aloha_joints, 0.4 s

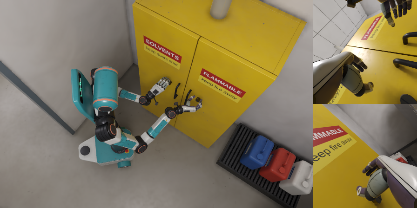R joints 28 9 -30 95 -29 -34 136, 670 -12 1102, 71 71 0, 71 -71 0, 42, tips 15 19 122, 21 76 123, 4 76 123, -12 77 120, -28 78 107. L joints 1 15 -33 117 -103 -58 51, 483 172 1101, 70 71 -1, -36 35 -87, 42, tips 15 -19 122, 21 -76 123, 4 -76 123, -12 -76 120, -27 -76 107. Torso joints 487. Camera 225 -640 2613, 9 39 -92, 98 -19 1
[0.022, 0.256, -0.577, 2.041, -1.798, -1.005, 0.896, 0.45, 0.015, -0.019, 0.122, 0.021, -0.076, 0.123, 0.004, -0.076, 0.123, -0.012, -0.076, 0.120, -0.027, -0.076, 0.107, 0.482, 0.153, -0.532, 1.665, -0.510, -0.597, 2.365, 0.45, 0.015, 0.019, 0.122, 0.021, 0.076, 0.123, 0.004, 0.076, 0.123, -0.012, 0.077, 0.120, -0.028, 0.078, 0.107, 0.487]

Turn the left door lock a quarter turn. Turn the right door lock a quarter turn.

[0.023, 0.251, -0.570, 2.062, -1.800, -0.995, 0.884, 0.45, 0.015, -0.018, 0.122, 0.021, -0.076, 0.123, 0.004, -0.077, 0.123, -0.012, -0.076, 0.120, -0.027, -0.077, 0.107, 0.490, 0.156, -0.532, 1.688, -0.502, -0.611, 2.355, 0.45, 0.015, 0.019, 0.122, 0.021, 0.076, 0.123, 0.004, 0.077, 0.123, -0.012, 0.076, 0.120, -0.028, 0.079, 0.107, 0.445]
